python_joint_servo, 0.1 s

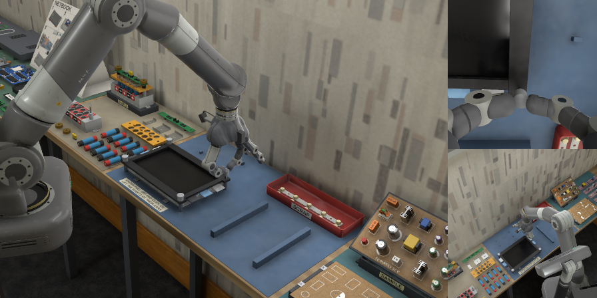R joints -9 33 13 102 -22 50 -15, 588 189 63, 4 3 -100, 88 47 5, 10, tips 0 -20 157, 30 112 167, 0 14 160, -30 110 169. Torso joints 696. Base. Camera 222 -1080 899, 23 83 -50, 97 -25 3
arm.servo_j([-0.163, 0.569, 0.222, 1.788, -0.387, 0.875, -0.263])
arm.gripper.move(0.010)
arm.move_thumb(0.000, -0.020, 0.157)
arm.move_index(0.030, 0.112, 0.167)
arm.move_middle(0.000, 0.014, 0.160)
arm.move_ring(-0.030, 0.110, 0.169)
torso.move(0.696)
base.move(0.000, 0.000, 0.000)

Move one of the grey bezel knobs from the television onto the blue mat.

arm.servo_j([-0.160, 0.548, 0.226, 1.778, -0.390, 0.914, -0.280])
arm.gripper.move(0.000)
arm.move_thumb(0.000, -0.005, 0.149)
arm.move_index(0.030, 0.104, 0.172)
arm.move_middle(0.000, -0.010, 0.145)
arm.move_ring(-0.030, 0.105, 0.172)
